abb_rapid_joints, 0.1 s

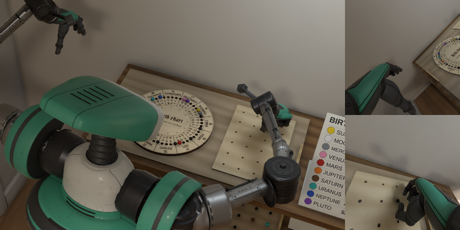R joints 100 38 -98 75 59 -61 64, 695 -220 34, 0 1 -100, 96 -27 0, 11, tips 18 28 106, 18 65 108, 6 43 74, -10 40 66, -22 39 60. L joints 100 93 -53 116 91 -88 23, 431 397 286, 0 1 -100, -100 0 0, 96, tips 15 12 123, 21 -106 124, 4 -106 125, -13 -107 122, -28 -104 102. Torso joints 191. Base. Camera -614 -561 1414, 61 33 -72, 53 -85 5
T_ROB_R: MoveAbsJ [100.1,38.5,-97.8,75.4,58.6,-61.0,63.6], vmax, fine, tool0;
T_ROB_R: g_MoveTo 11.2;
T_ROB_R: Set_thumb [17.7,28.2,106.4];
T_ROB_R: Set_index [17.7,65.4,107.6];
T_ROB_R: Set_middle [6.0,43.4,73.9];
T_ROB_R: Set_ring [-9.7,40.3,65.5];
T_ROB_R: Set_little [-21.7,38.7,59.8];
T_ROB_L: MoveAbsJ [100.2,93.4,-53.2,116.1,91.2,-88.3,23.1], vmax, fine, tool0;
T_ROB_L: g_MoveTo 96.0;
T_ROB_L: Set_thumb [15.1,12.0,123.1];
T_ROB_L: Set_index [21.1,-105.7,124.2];
T_ROB_L: Set_middle [4.0,-106.2,125.3];
T_ROB_L: Set_ring [-12.5,-106.9,121.6];
T_ROB_L: Set_little [-28.1,-104.4,102.2];
Set_torso [190.5];
Set_base [0.0,0.0,0.0];

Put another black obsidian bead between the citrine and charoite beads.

T_ROB_R: MoveAbsJ [99.3,37.9,-97.9,74.9,57.9,-60.4,64.2], vmax, fine, tool0;
T_ROB_R: g_MoveTo 11.6;
T_ROB_R: Set_thumb [17.6,28.2,106.4];
T_ROB_R: Set_index [17.6,65.1,107.6];
T_ROB_R: Set_middle [6.6,43.6,73.7];
T_ROB_R: Set_ring [-9.8,40.5,65.1];
T_ROB_R: Set_little [-21.5,38.7,59.9];
Set_base [0.1,-0.2,0.0];
